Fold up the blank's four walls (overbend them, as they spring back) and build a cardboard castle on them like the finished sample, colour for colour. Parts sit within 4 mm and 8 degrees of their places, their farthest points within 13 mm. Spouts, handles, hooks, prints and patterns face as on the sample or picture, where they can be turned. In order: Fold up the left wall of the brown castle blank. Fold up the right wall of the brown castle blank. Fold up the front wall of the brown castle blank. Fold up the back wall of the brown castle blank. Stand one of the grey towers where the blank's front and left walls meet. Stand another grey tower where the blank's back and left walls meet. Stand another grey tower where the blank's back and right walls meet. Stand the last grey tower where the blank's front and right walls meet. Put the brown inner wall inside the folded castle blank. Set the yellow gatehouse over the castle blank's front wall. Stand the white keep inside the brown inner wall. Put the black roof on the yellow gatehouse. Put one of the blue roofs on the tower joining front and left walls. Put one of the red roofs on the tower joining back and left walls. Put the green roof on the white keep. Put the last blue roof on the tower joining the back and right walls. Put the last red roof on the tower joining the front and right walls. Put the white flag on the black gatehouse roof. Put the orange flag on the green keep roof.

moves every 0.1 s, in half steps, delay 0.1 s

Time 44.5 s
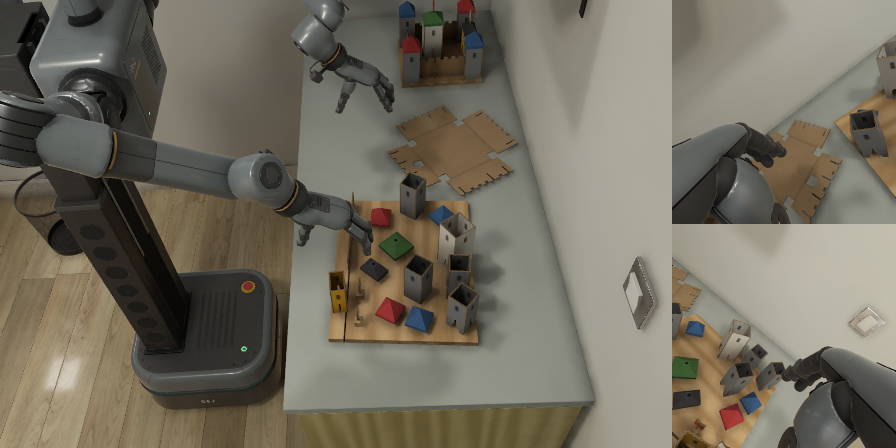C551 R478733427500600499600500502096t517487622i529606624m506607625r482607621e378640409 L495752541500600500400500498096t517513622i529394623m506393625r482393621e430685619

hold
L499500498
L494502492494498502500
L487506482486496508500
L479510470476494512500e498506501
L472514456469490515500e500504500
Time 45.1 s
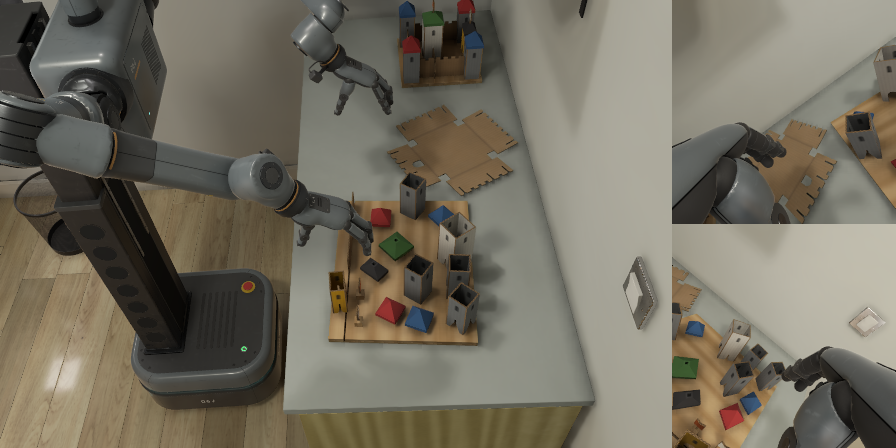C551 R479733427500600499600500502096t517487622i529606624m506607625r482607621e378640409 L494753539497600495400497496096t517513622i529394623m506393625r482393621e430686619

L465512444460486520500e502506496
L459508434452482526500e498512501
L456500426444476532500e498512501
L455492422437468539500e497516502
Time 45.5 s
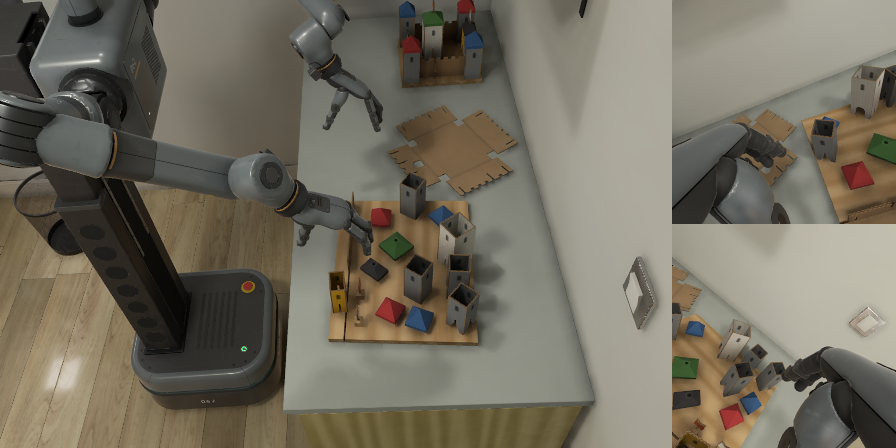C551 R479733427500600499600500502096t517487622i529606624m506607625r482607621e378640409 L485755525483591462403477488096t517513622i529394623m506393625r482393621e430688619

L461480420430460546500e497514502
L469466421427454553500e495518503
L484454425425446560500e496524501
L501448436422438567500e496524501
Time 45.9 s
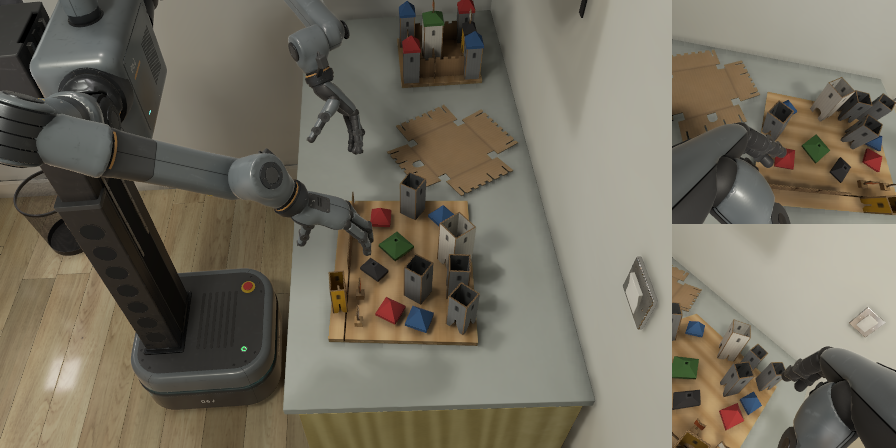C551 R479733427500600499600500502096t517487622i529606624m506607625r482607621e378640409 L477749508475558422420442483096t517513622i529394623m506393625r482393621e429691619

L523444452421430572500e494524502
L545448473421424579500e494522502
L570448495419420583500e493528500
L600440518416414586500e493532497
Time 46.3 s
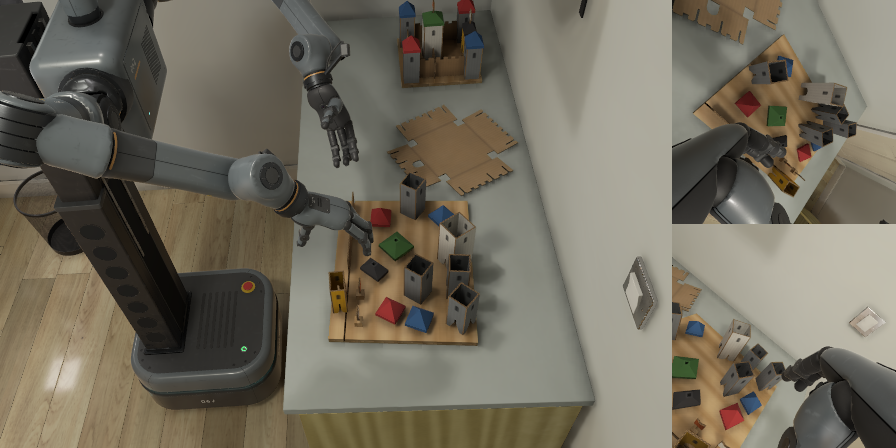C551 R478733427500600499600500502096t517487622i529606624m506607625r482607621e378640409 L484734497515493401477403504096t517513622i529394623m506393625r482393621e428697619

L621436540413412588500e493532497
L628450564409414590500
L623476585408414591500
L612506605409414590500
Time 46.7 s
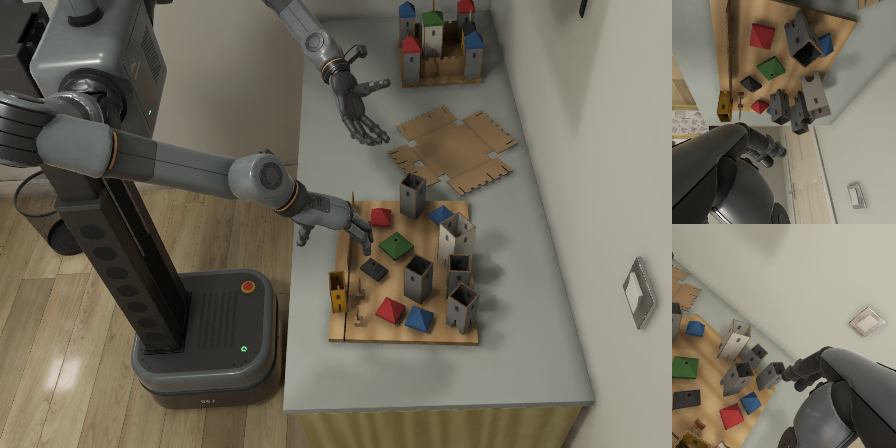C551 R478734427500600499600500502096t517487622i529606624m506607625r482607621e378640409 L513723508581475447518425564096t517513622i529394623m506393625r482393621e427703618

L592534611410416587500e488536496
L573558612411418586500
L549576605418422582500
L528586595422424577500
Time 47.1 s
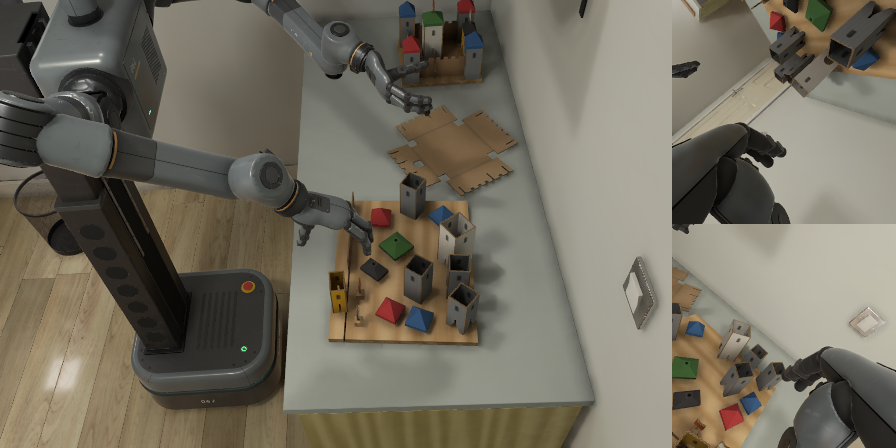C551 R479733427500600499600500502096t517487622i529606624m506607625r482607621e378640409 L531731530599517502501481598096t517513622i529394623m506393625r482393621e425708618

L507594583427426573500
L492596572433430569500e489526495
L478592557441434563500e492518496
L470584545448440558500e492518496
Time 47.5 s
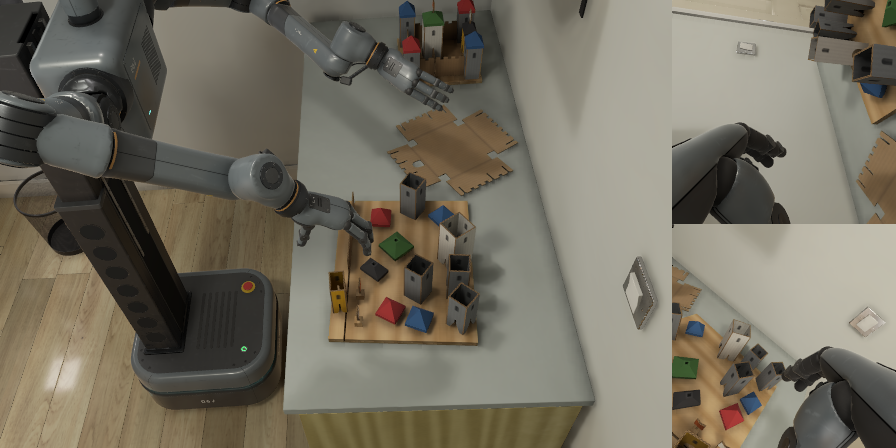C551 R479733427500600499600500502096t517487622i529606624m506607625r482607621e378640409 L532753549564573524448519583096t517513622i529394623m506393625r482393621e423715617

L466572531455448551500e493516497
L464562522463454545500
L467552516471460539500
L471540511477470530500
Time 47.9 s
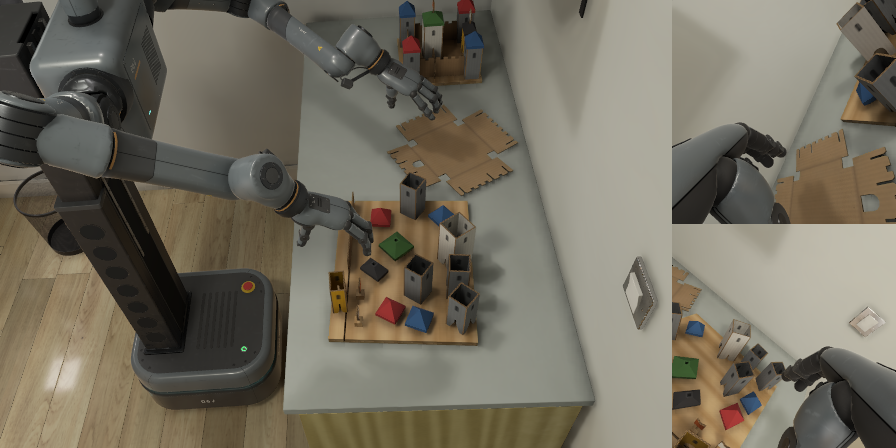C551 R479734427500600499600500502096t517487622i529606624m506607625r482607621e378640409 L524770557521597512413513548096t517513622i529394623m506393625r482393621e421718616

L477528506482478523500
L484518501489486515500
L491508501496492508500
hold
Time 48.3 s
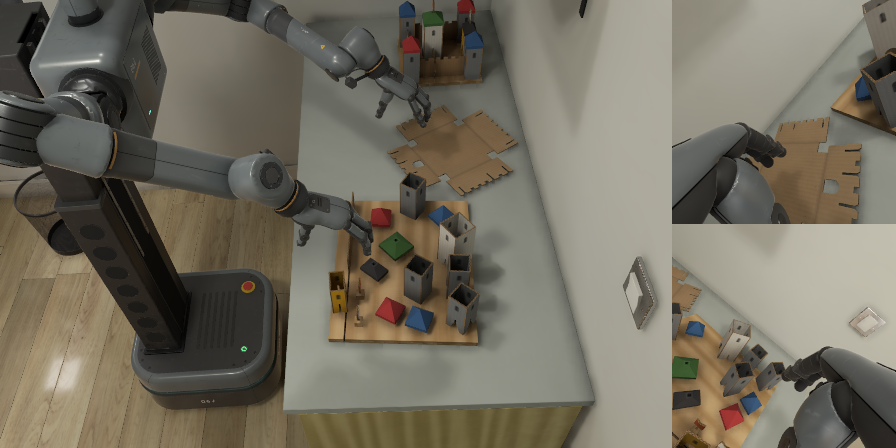C551 R479733427500600499600500502096t517487622i529606624m506607625r482607621e378640409 L518777558501600500405501531096t517513622i529394623m506393625r482393621e420720616

hold
L500500500500500500500
R502498499
R507496495500500497500
R515494490499500496500e496520483
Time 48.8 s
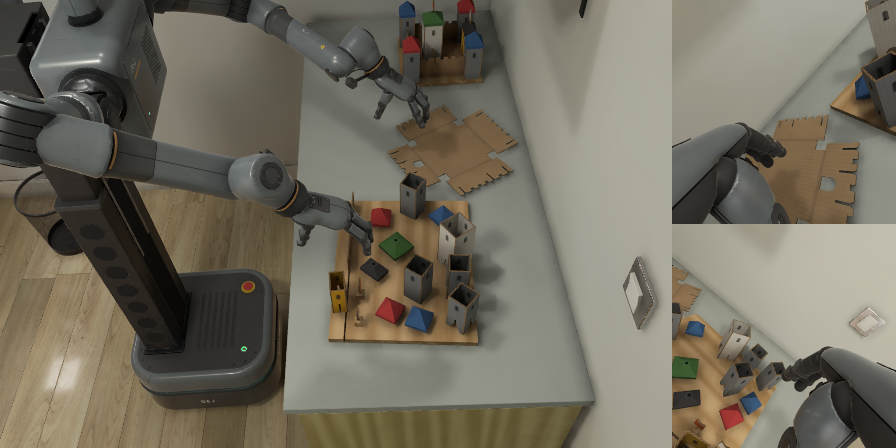C551 R479733427500600499600500502096t517487622i529606624m506607625r482607621e378640409 L518777558500600500404500529096t517513622i529394623m506393625r482393621e420721616

R523494484501502494500e495534472
R530492477501502492500e497544468
R538494474500502490500e499554464
R542498473500502490500e504566463
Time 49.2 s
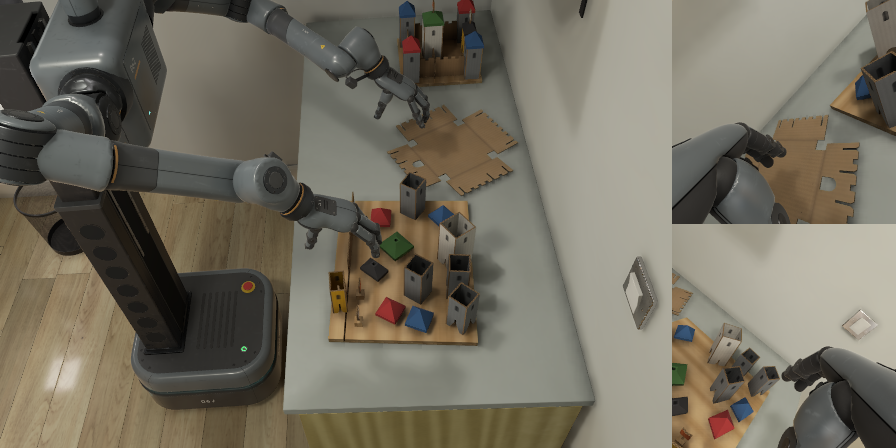C551 R484732423505600500600495501096t517487622i529606624m506607625r482607621e378649402 L518777558500600500404500529096t517513622i529394623m506393625r482393621e420721616

R545502473501502492500e509576464 L500500500e504494502
R550508477501502492500e518586466
R551518486501502494500e527594472
R554530497502500496500e538598481
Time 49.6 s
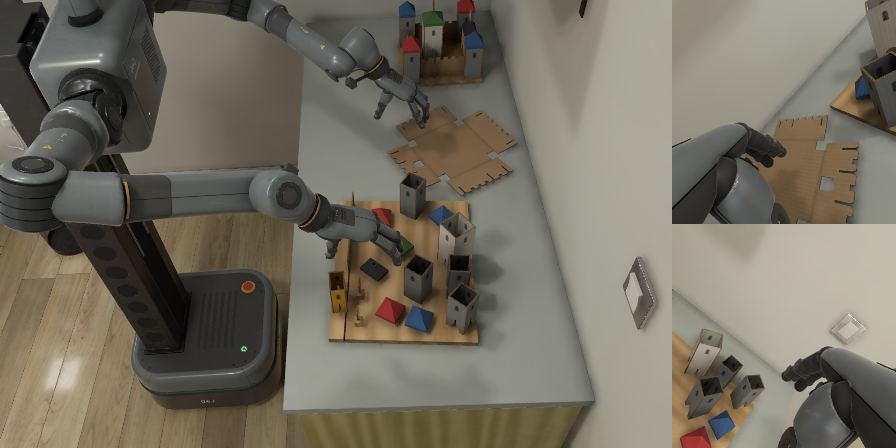C551 R493733418510599501599490500096t517487622i529606623m506607625r482607621e380662396 L518777558500600500404500529096t517513622i529394623m506393625r482393621e420720616

R557536512502496499500
R557540526500494500500
R553546541500494503500
R551546555501490504500
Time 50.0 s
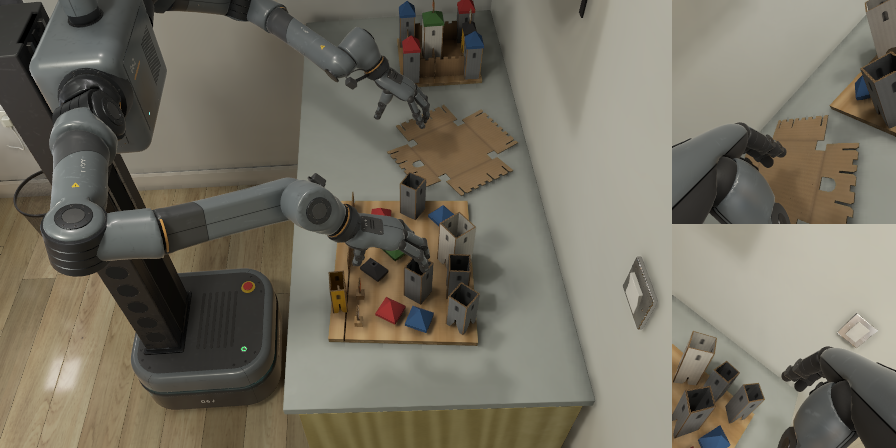C551 R506742421510599502599489502096t517487622i529606623m506607625r482607621e392688395 L518777558500600500404500529096t517513622i529394623m506393625r482393621e420720616

R549544566499488506500e563580531
R544540574497486507500e564574539
R537536577497486507500e559560542
R529530577496486505500e551548542
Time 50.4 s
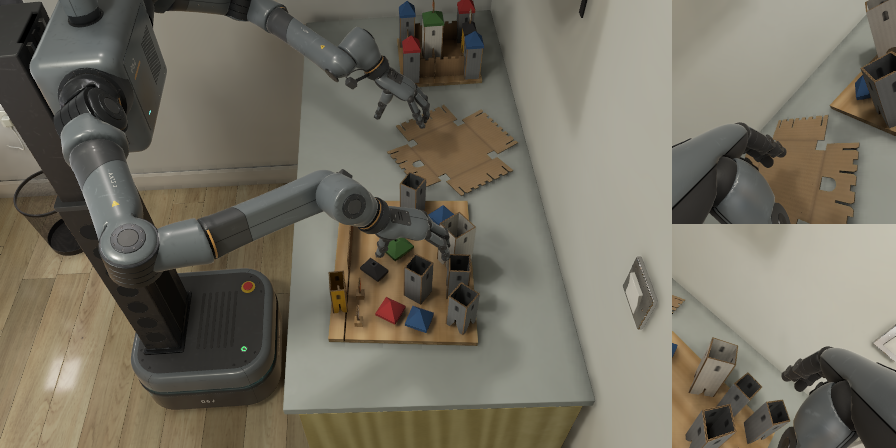C551 R515750433505600503599494510096t517487622i529606623m506607625r482607621e403700400 L518777558500600500404500529096t517513622i529394623m506393625r482393621e420720616

R523522572496488505500e545536540
R517516559498490504500e536526534
R511512544498492504500e526518526
R508508529498494501500
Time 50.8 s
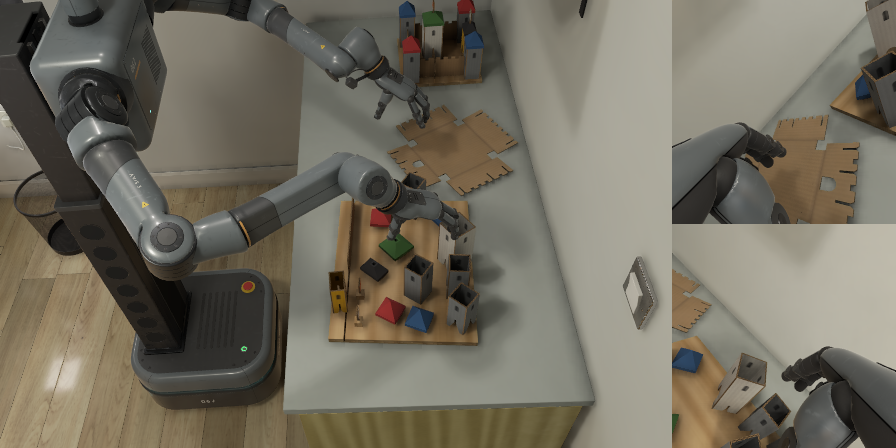C551 R521756449500600501598499520096t517487622i529606623m506607625r482607621e414709410 L518777558500600500404500529096t517513622i529394623m506393625r482393621e420720616

R504502512
hold
R498498501
hold
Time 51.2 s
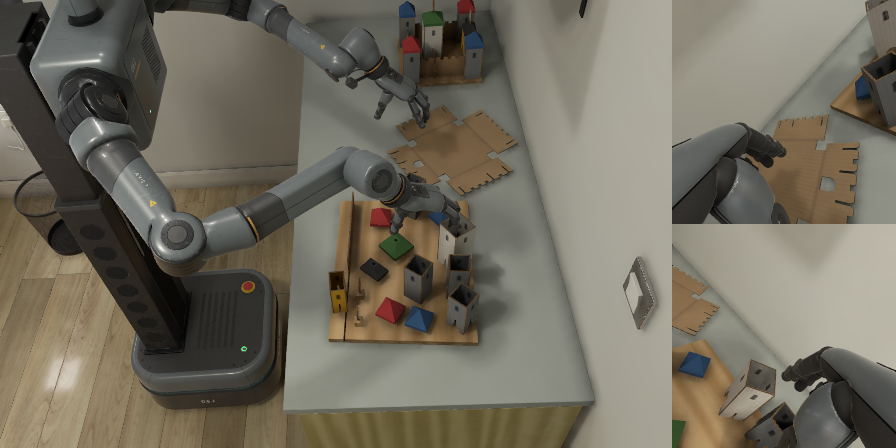C551 R522757452500600500598500522096t517487622i529606623m506607625r482607621e415710411 L518777558500600500404500529096t517513622i529394623m506393625r482393621e420720616

R500500500
B503500506
B511500520
R501500502 L501500502 B522501539
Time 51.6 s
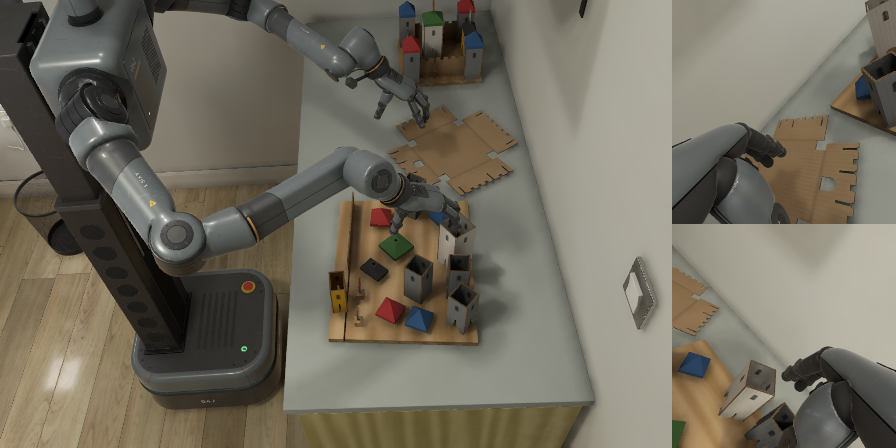C551 R522756452500600500597500522096t517487622i529606623m506607625r482607621e416710411 L518777558500600500404500529096t517513622i529394623m506393625r482393621e420720616

R507504507 L506504505 B531502556
L508508511 B535502563
R507502510498498501500 B535502561
B531502553
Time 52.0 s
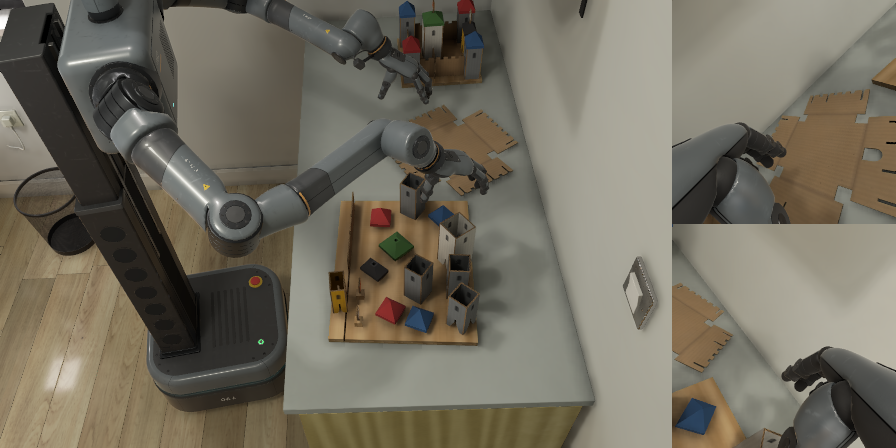C551 R542757479500600500593500536096t517487622i529606623m506607625r482607621e443710423 L522777583500600500401500515096t517513622i529394623m506393625r482393621e417720626

R492496496500500500500 L494494495 B523501539
B512500519
R494496492 L497496492
R496496491 L499496491
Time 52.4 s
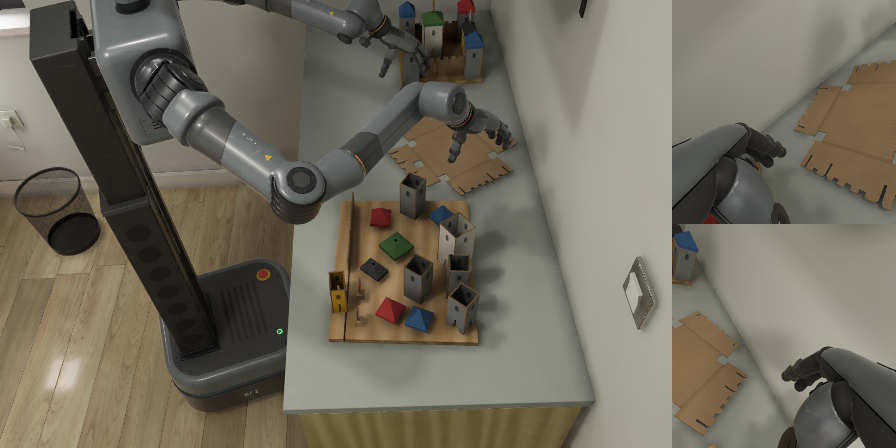C551 R556757505500600499588501548096t517487622i529606623m506607625r482607621e465710436 L523778606500600500400500503096t517513622i529394623m506393625r482393621e413720635

hold
hold
hold
hold
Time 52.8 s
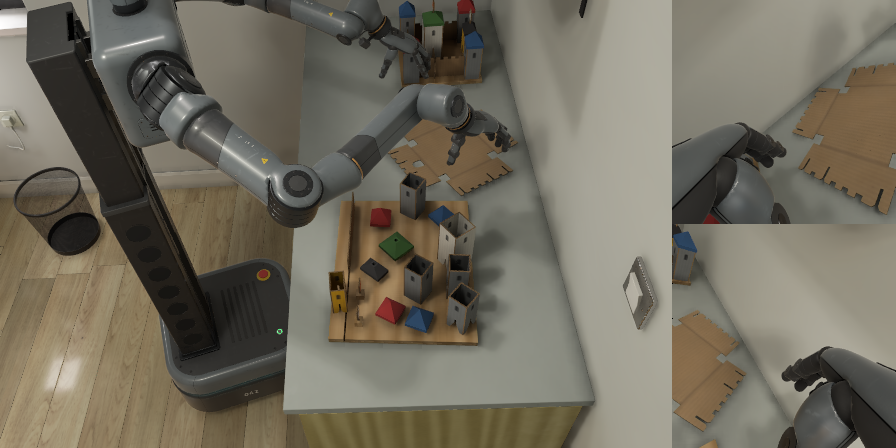C551 R555756502500600500588500547096t517487622i529606623m506607625r482607621e464710435 L523777603500600500400500503096t517513622i529394623m506393625r482393621e414720634

hold
hold
hold
hold
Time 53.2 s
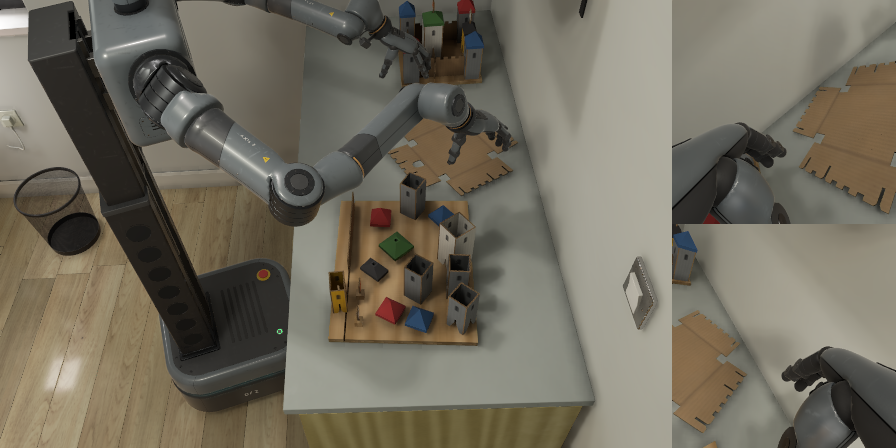C551 R555756503500600500588500548096t517487622i529606623m506607625r482607621e464710435 L523777604500600500400500503096t517513622i529394623m506393625r482393621e414720634

R501506502 L501506502
R500520500e500518500 L500520500e500518500
R499536498e500536500 L499536498e500536500
R499548498e500546500 L499548498e499546498
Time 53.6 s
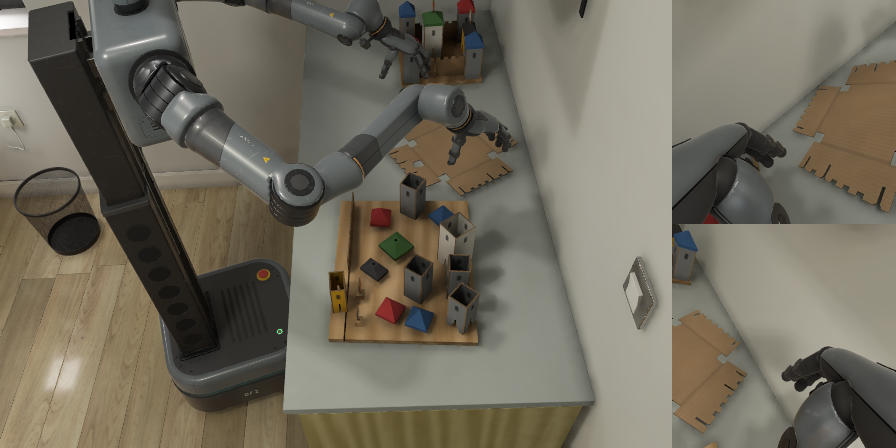C551 R555760503500600500588500548096t517487622i529606623m506607625r482607621e464714435 L523780604500600500400500503096t517513622i529394623m506393625r482393621e414724634

R501548502e498544501 L500548500e500544497
R501544502e500542500 L500544500e500542500
R498534501e502540499 L500536500e501540502
R499522498e500532497 L500524500e500532503
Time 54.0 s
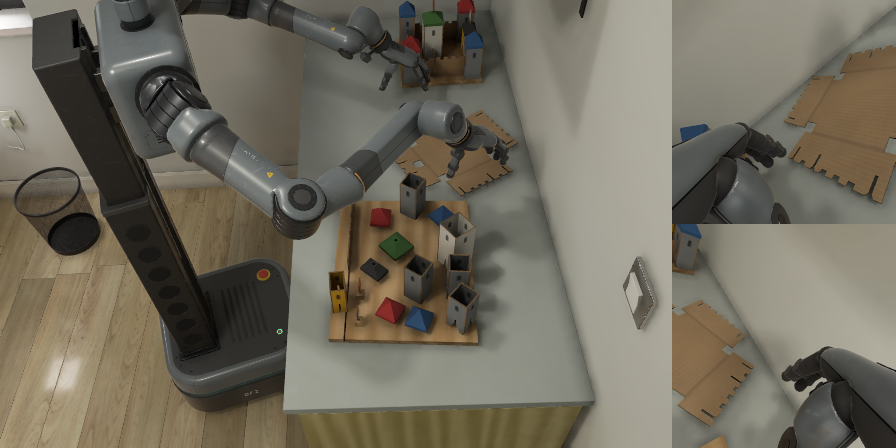C551 R556769503500600500588500548096t517487622i529606623m506607625r482607621e464721435 L523789604500600500400500503096t517513622i529394623m506393625r482393621e414731634

hold
R500500500
hold
hold
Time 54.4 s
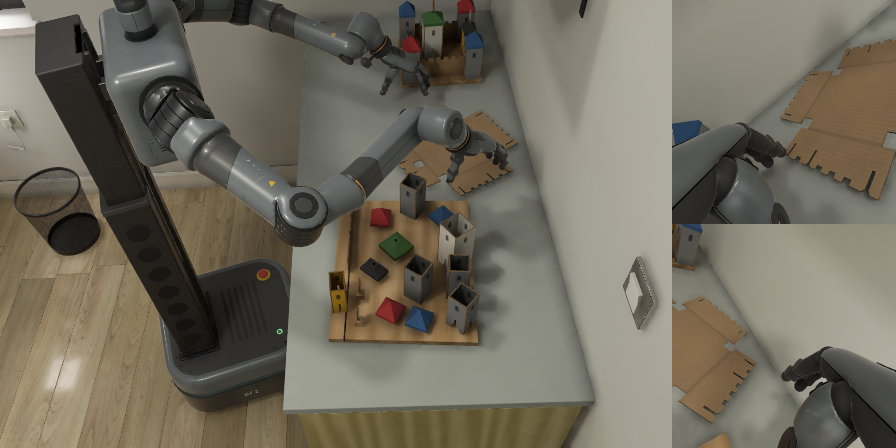C551 R556771503500600500588500548096t517487622i529606623m506607625r482607621e464725435 L523792604500600500400500503096t517513622i529394623m506393625r482393621e414735634

hold
R502504503t500504501i500496501m500496500r500496500 L500502500t500496501i500504501m500504500r500504500
R503508505t500509502i499491501m500490500r501490500 L497504500t500491502i499509501m500510500r501510500
R506510505t500510501i499489501m500488500r501488500 L497504500t500490501m500512500r501512500
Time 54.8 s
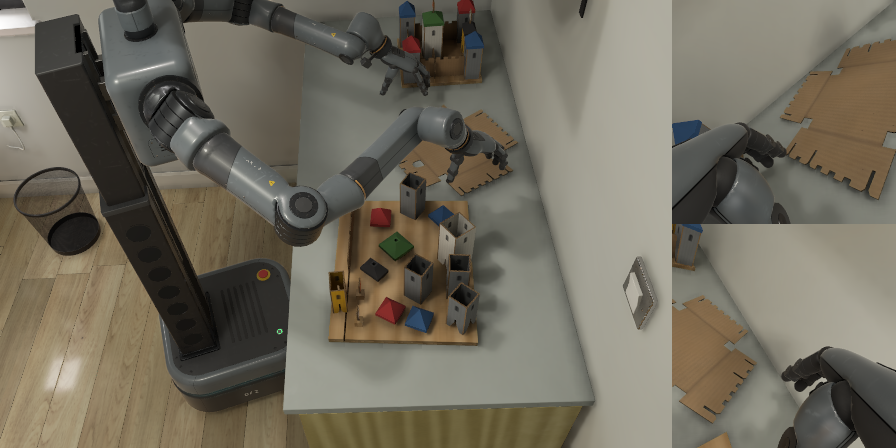C551 R556772503500600500588500548096t517490623i529603624m506605625r482604621e464725436 L523793604500600500400500503096t517510623i529397624m506395625r482396621e414735634

R507512507t500512501i499488500m500488500r501489500 L499504498i500505500m500505500r500505500
R510518510t500512500i499488500m500488500r501488500 L500504500t500496500i500505500m500505500r500504500
R514524512t500511500i499489500m500488500r501488500 L499506498500502500500t500496501m500502500
R518528515t500511500i499489500m500488500r501488500 L497506500t500487501i499508501m500505500
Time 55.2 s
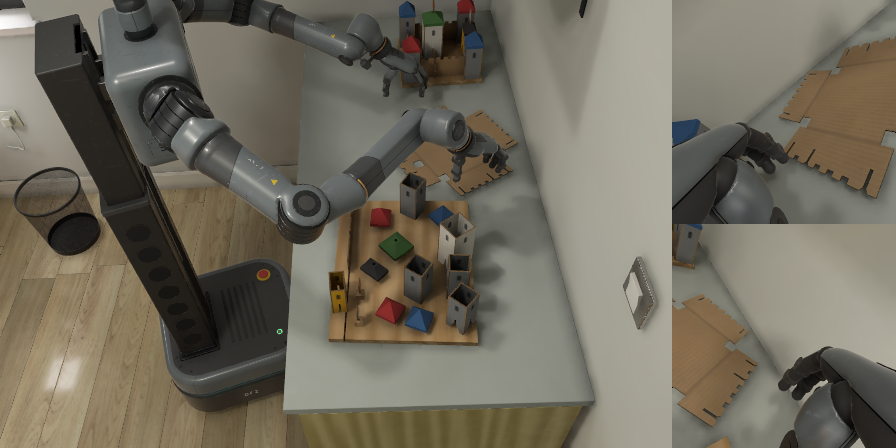C551 R558775505500600500588500548067t517505624i527587625m506589625r484588621e465727439 L523793604500600500400500503079t517501624i528406625m506405625r483405621e414735634

R519530516t500509500i500495500m500495500r500495500 L497508500t500497500i500502500m500501500r500501500
R519536521t500503500i500496500m500495500r500496500 L500512500t500492500i500504500m500502500
R520538522500502500500t500502500 L500514500t500506499i500497499m500499500
R523540523i500498500m500499500 L500514500i500497500
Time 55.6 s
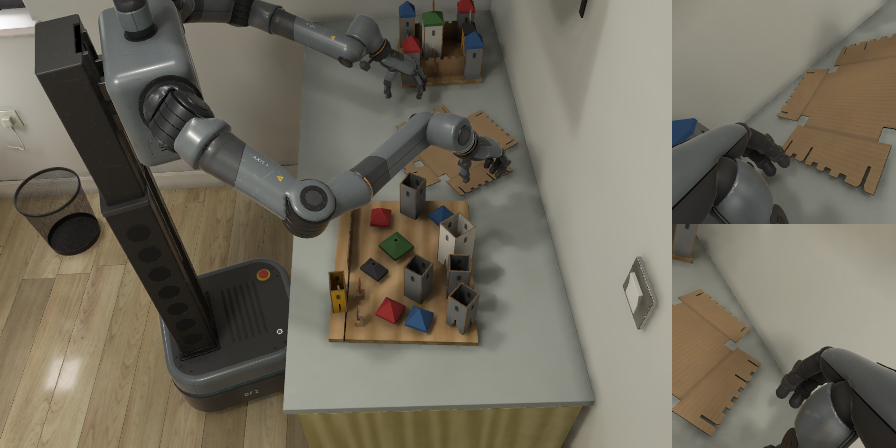C551 R562783509499600500588501548050t517513624i526579625m506579625r484580621e468730446 L523796604500600500400500504067t517493624i527411625m506408625r483406621e413736633

R522540521t500512498i499493499m500497499 L500514500
R522540521t500501500i500499500m500499500 L500516500
R522540521t500499500 L498514501
R517538517m500501500 L498512501
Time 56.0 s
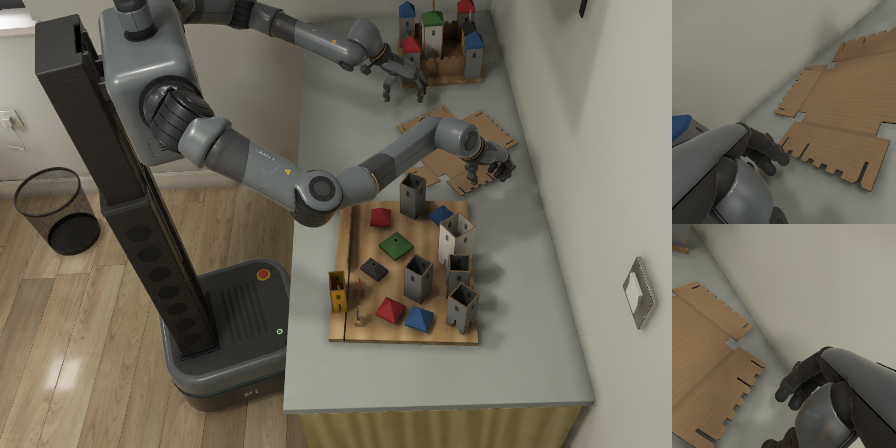C551 R567791513499600500588501547041t517518623i526576625m506577624r485579621e471733456 L523799604500600500400500504076t517499623i528407625m506407625r483406621e413737632

R512534514 L500510500
R510532510i500501500 L499508498
R507530507 L499506498
R505524504 L500504500
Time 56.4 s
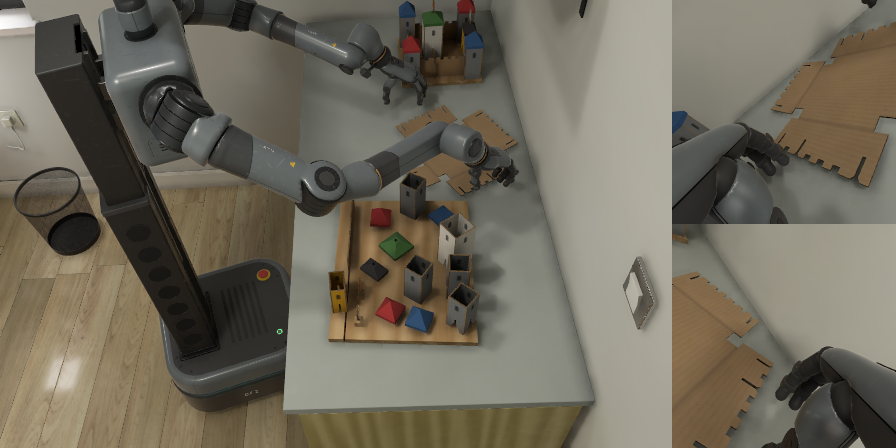C551 R569798516499600500588501547046t517516624i526577625m506578624r485579621e472734461 L523801604500600500400500504076t517499623i528407625m506407625r483406621e413738632

R502518503 L500504500
R501512502 L500506500
R500510500 L500506500
hold
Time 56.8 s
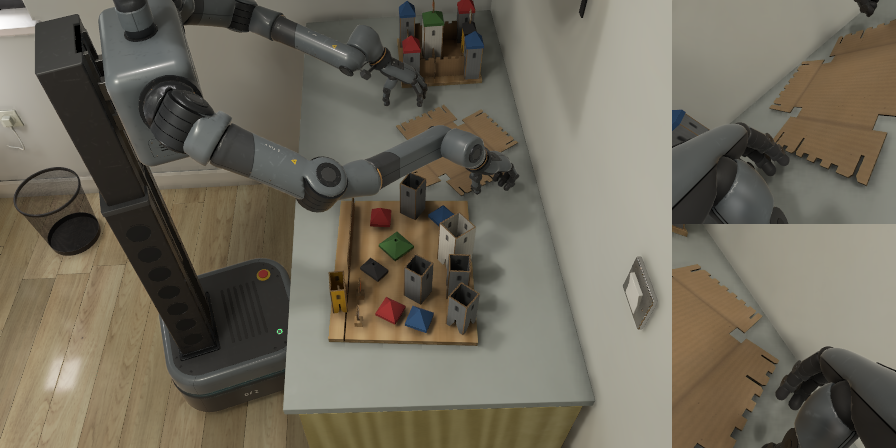C551 R570802517500600500588500547046t517516624i526578625m506578624r485579621e472735464 L523802604500600500400500504076t517499623i528407625m506407625r483406621e413738631

hold
hold
R498514501 L500514497
R497526502498502501500 L502526496
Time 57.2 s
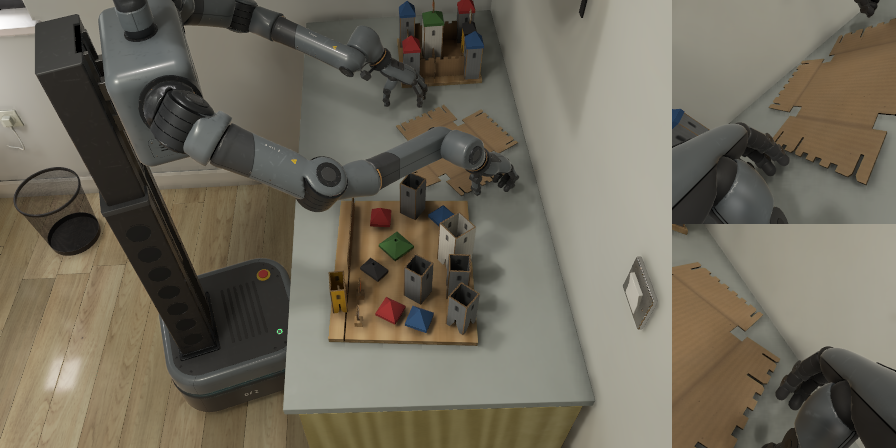C551 R570803517500600500588500547046t517516624i526578625m506578624r485579621e472735464 L523802604500600500400500504076t517499623i528407625m506407625r483406621e413739631

R496528505 L504530495498500501500
R497520507 L503522493
R496512508 L504512492
R494504509 L503504490
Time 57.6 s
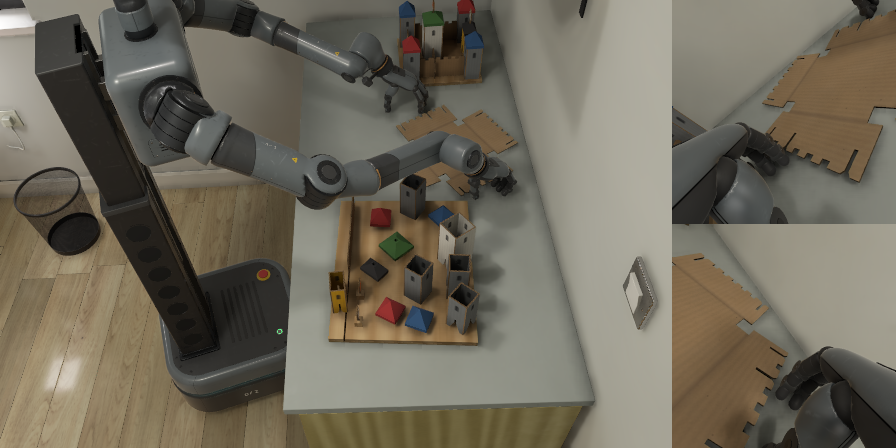C551 R570808518499600499589501546046t517516624i526578625m506578624r485579621e471737468 L524808603500600499400500504076t517499623i528407625m506407625r483406621e414741629

R492504510 L505504489
R495502511 L506502491
L504498492
L503492490
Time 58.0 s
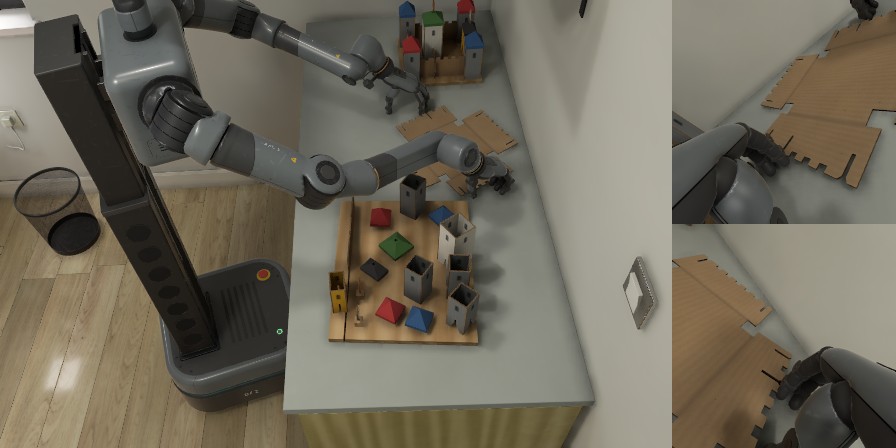C551 R569808519500600499589501546046t517516624i526578625m506578624r485579621e471737468 L524808601500600500400500503074t517499623i528409625m506408624r483406621e415741628

L505480489i500496499
L506468488i501495499
L509462481i501493499
L513458474i501492499
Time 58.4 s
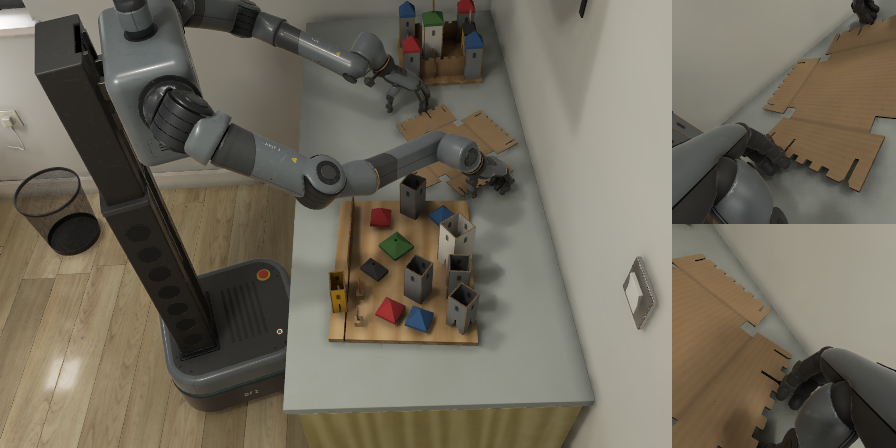C551 R569808519499600499589501545046t517515624i526577625m506578624r485579621e471737468 L525805600500600500400500503074t517499623i527412625m506407625r483406621e416740628

L519458465
Ri500502500 L522462458i501491499
L523476452i501490499
L524492451i501489498
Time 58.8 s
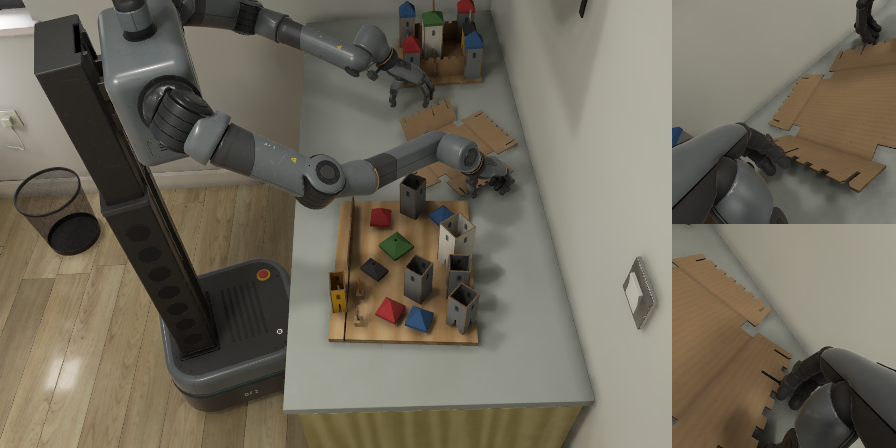C551 R568808519500600499589501545046t517515624i526578625m506578624r485579621e471737468 L528795594501600499400501503075t517499623i528409625m506407625r483406621e420738626

L525504456e532496473
R498502504500498500500 L525514458i500497499
L525522456i500499500
L526526453i500501501
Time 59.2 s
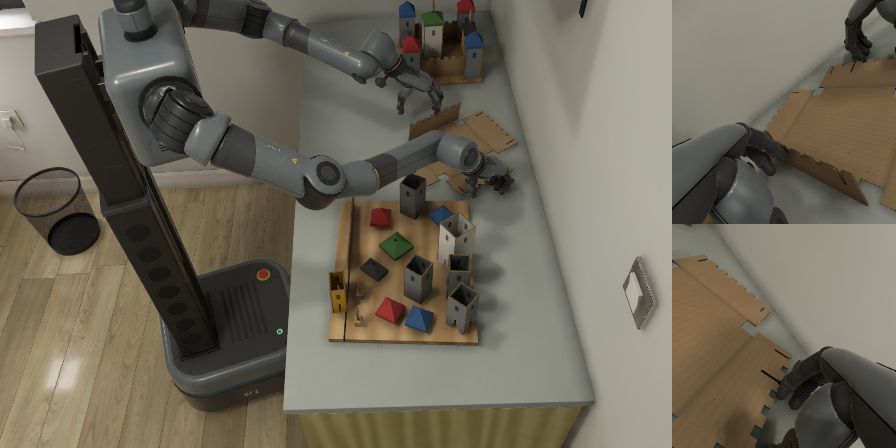C551 R568808519499600499589501546046t517515624i526578625m506578624r485579621e471737468 L533796585500600499400500504079t517499623i528402623m506407625r483406621e425738621

L522528458i500502501
L519528467i500502501
Rt500501500 L512530479i500502500
L509528484i500502500
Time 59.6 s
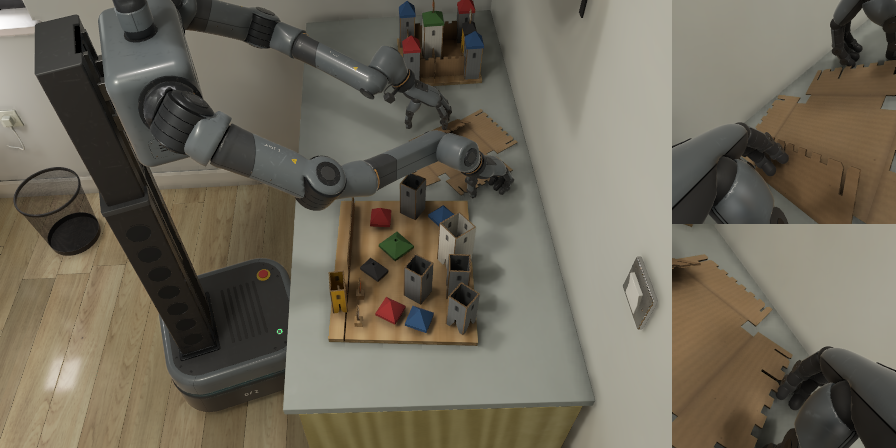C551 R568808519499600499589501546046t517515624i526578625m506578624r485579621e471737468 L537803576500600499400500504077t517499623i528405625m506407625r483406621e431740610

L504520492
L502512496i500501500
Ri500500501 L500510500i500501500
Ri500499500
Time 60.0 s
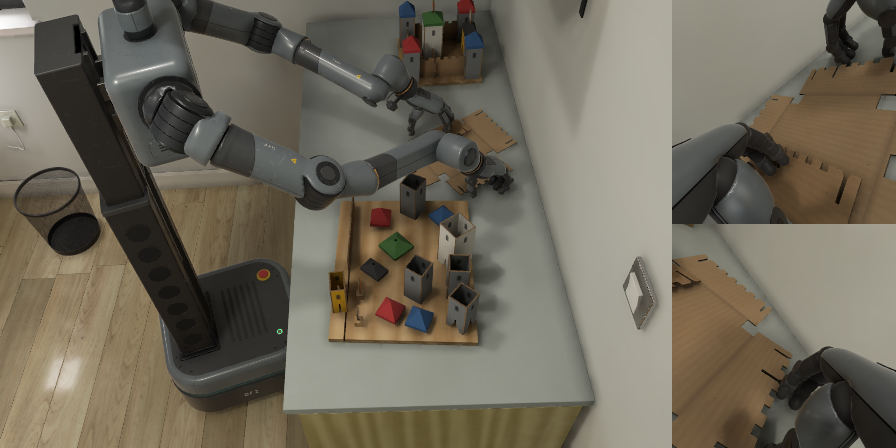C551 R568808520500600499589501546046t517516624i526579625m506578624r485579621e471737468 L538805575501600499400501503076t517500623i528407625m506407625r483406621e431741608

hold
hold
hold
Rt500499500 L494492509
L488474518
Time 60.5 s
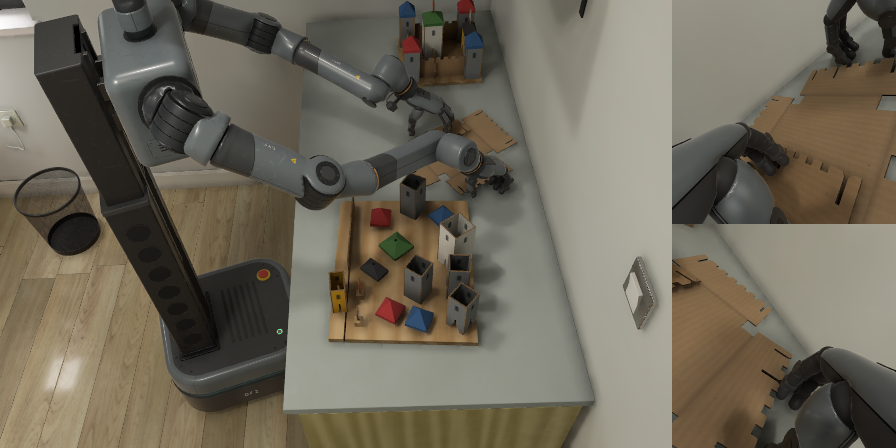C551 R568808520500600499589501546046t517516624i526578625m506578624r485579621e471737468 L538805575501600499400501504076t517499623i528407624m506407625r483406621e431741609

L482466534
L476474546
Rt501500500 L474500550
L476524546i500500501e475502530
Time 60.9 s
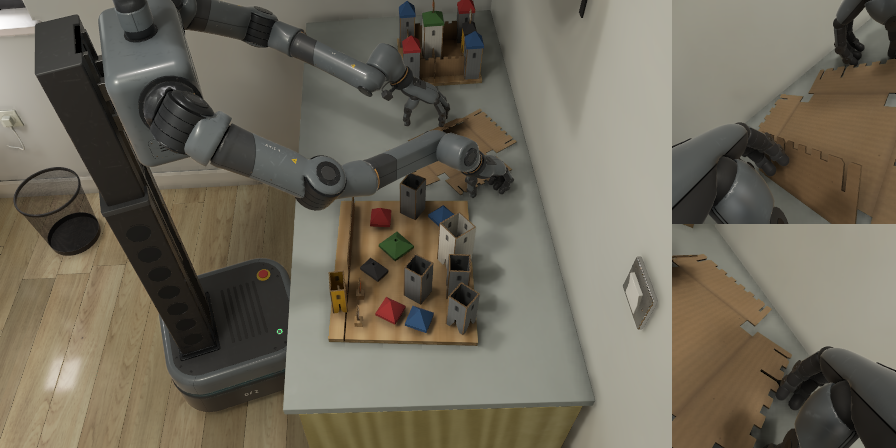C551 R568808520499600499589501546046t516515623i526578625m506578624r485579621e471737468 L535800581500600499400500504076t517500623i528407625m506407625r483406621e427740616

L483538529e485506513
L495536511e496508498
L504526495i500500499
L506514488
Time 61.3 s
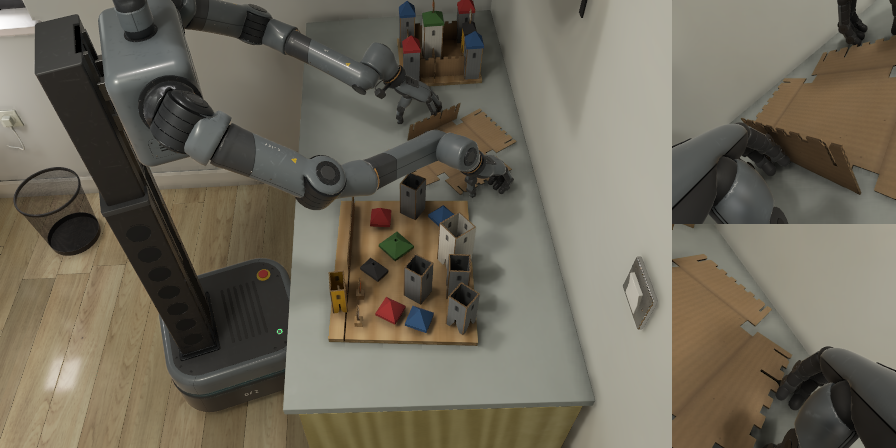C551 R568808520499600499589501546046t517515623i526578625m506578624r485579621e471738468 L531806588500600499400500504076t517500623i528408626m506407625r483406621e424741619

R500498500 L505504487
R500492503 Li500496499
R499480508
R495470511i500501500 Li501495500
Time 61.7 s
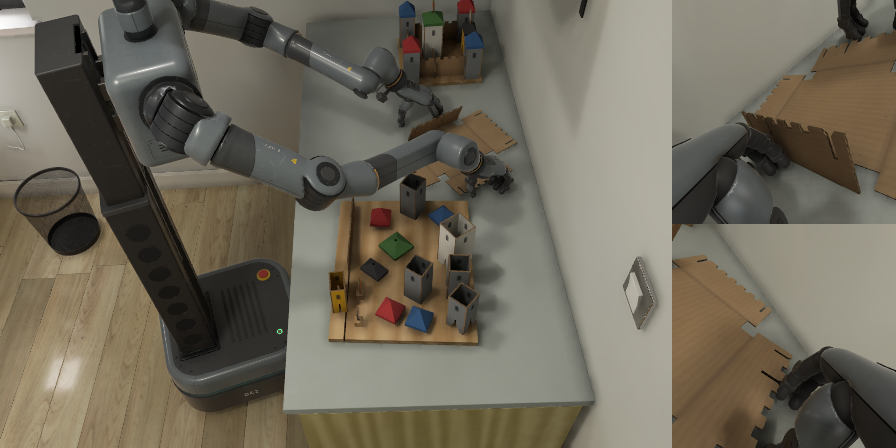C551 R568808520499600499589501546046t517515623i526577625m506578624r485579621e471738467 L532808587500600499400500503074t517500623i527411625m506407625r483406621e425742618

R491462516e503488481 Li501494500
R487460524e503488483 Li501493500
R484462536t499500500e503492493
R479466544e502496499 Li501492499
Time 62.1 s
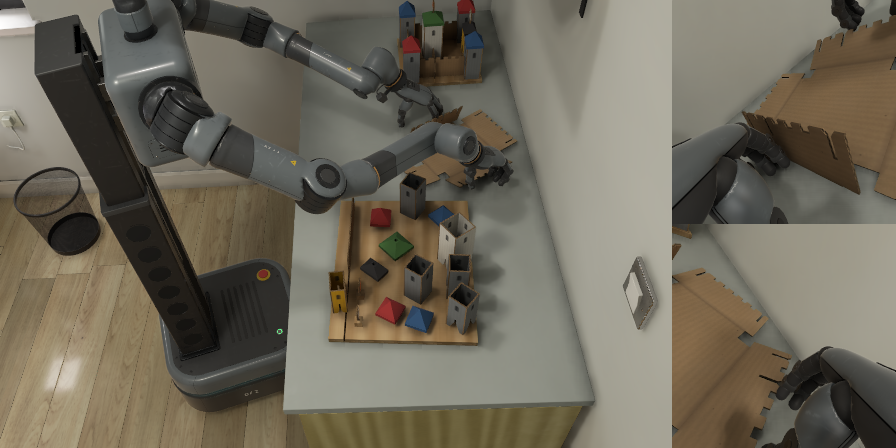C551 R567800522500600499589501546046t517515623i526578625m506578624r485579621e471735463 L532808586500600500400500503075t517500623i527410625m506407625r483406621e425742618

R476476546e501498502 Li501492499
R476490546 Li501492499
R478506545 Li501493499
R479516544i500501500
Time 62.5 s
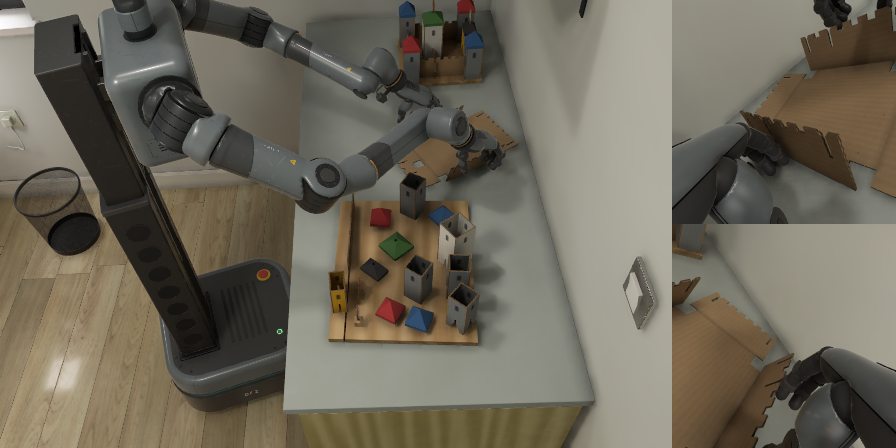C551 R563795530500600499589501546046t517515623i526578625m506578624r485579621e471735464 L532808586500600499400500503077t517500623i528406625m506407624r483406621e425742618

R475524544 Li500497499
R474528547i500501501 Li500499499
R478530542
R482530534 L500502497i500501500
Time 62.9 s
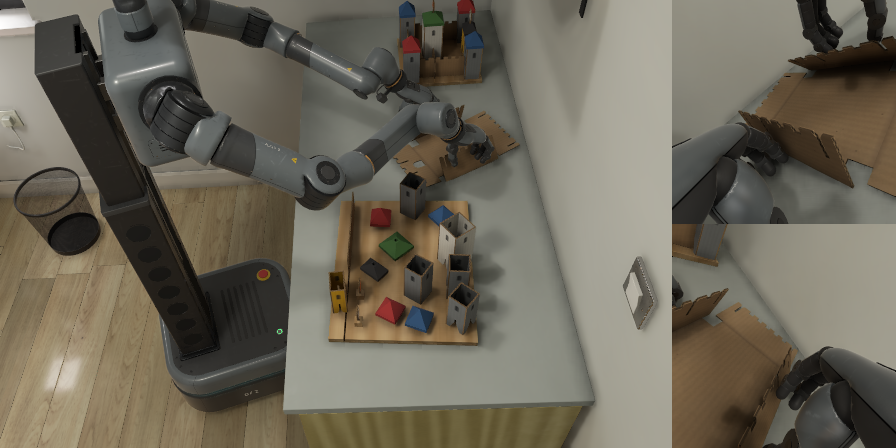C551 R557800541499600499589501546047t516515623i526579625m506578624r485579621e470739471 L532808586500600500400500503078t517500623i528404624m506407624r483406621e425742617

R489528522
R492526513 Li500501500
R496522508i500500499 Li500502500
R498514504i500499499 Li500502501m500499501
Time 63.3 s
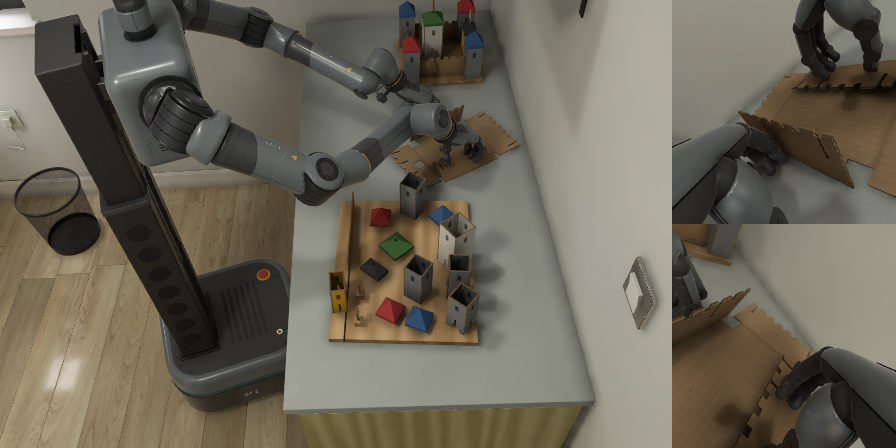C551 R555805545500600499589501546047t516515623i526579625m506578624r485579621e469741474 L532808586500600499400500503077t517500623i528405624m506407624r483406621e425742617

R497512502
hold
Li500501500m500499500
hold
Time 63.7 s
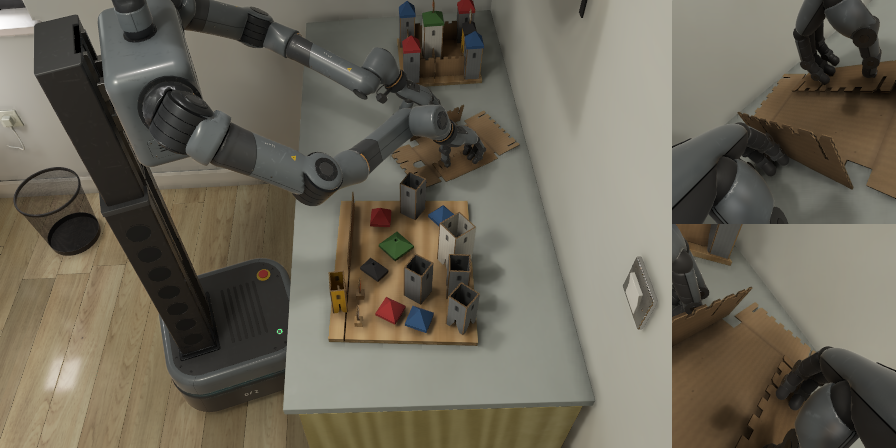C551 R555806546501600500589500546046t516515623i526578624m506578624r485579621e469741474 L532808586500600499400500503076t517500623i528407625m506407625r483406621e425742617

hold
R501492492
R507476483i500499501
R519466467
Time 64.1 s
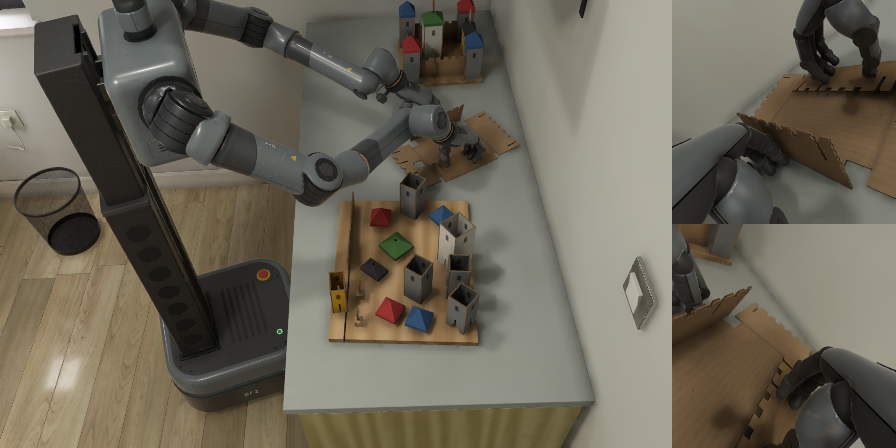C551 R555805545500600500589500546047t516515623i526579624m506578624r485579621e469741473 L532808586500600499400500504076t517500623i528408625m506407625r483406621e425742617

R525472456
R528498449
R526524453
R517538469 L500502500
